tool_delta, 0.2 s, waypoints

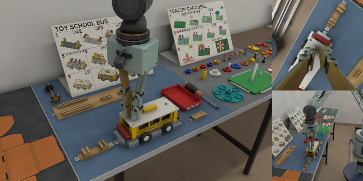R -6 469 615, 0 100 0, -83 0 56, 13. Base. Camera 579, 1 54 84, 100 -2 0

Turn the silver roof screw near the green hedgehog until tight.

R500500500500500458500 B500500500
